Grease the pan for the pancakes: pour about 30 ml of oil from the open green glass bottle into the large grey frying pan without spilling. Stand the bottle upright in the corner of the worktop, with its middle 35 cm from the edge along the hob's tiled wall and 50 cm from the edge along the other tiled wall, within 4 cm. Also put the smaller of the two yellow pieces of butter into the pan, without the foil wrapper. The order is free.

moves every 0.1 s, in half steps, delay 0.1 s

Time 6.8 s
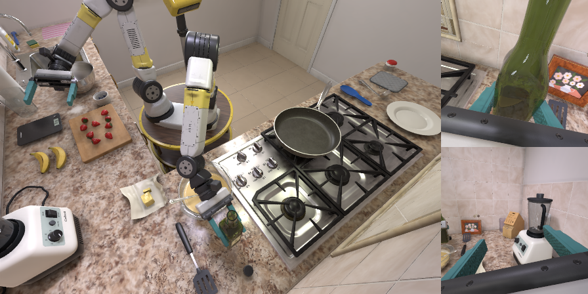C554 R347611384521510403406474477110e401561485 L509667284551550430419500441058e487574397

hold
L503492505
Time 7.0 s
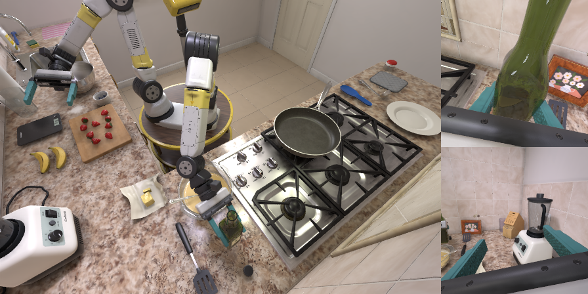C554 R347611384521510403406474477110e401561485 L509667284551550430419500441058e486574397

L516480517500496500500
L530464531500490500500
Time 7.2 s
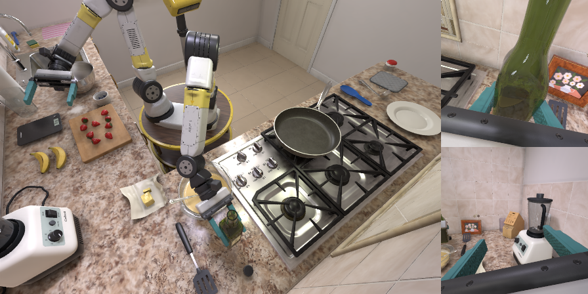C554 R347611384521510403406474477110e401561485 L510666285551550430419500441058e487574397

L545446546498486501500
L556436558500482500500
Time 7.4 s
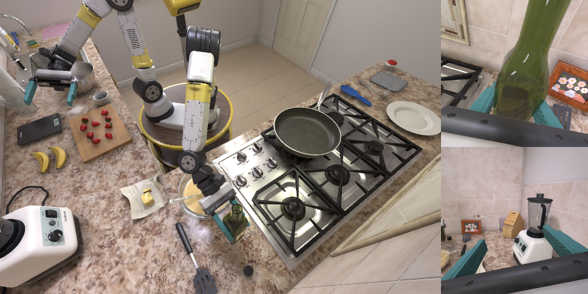C554 R347611384521510403406474477110e401561485 L514662289554550432422500438058e487572401

L565436565501478502500
L568444568502476504500
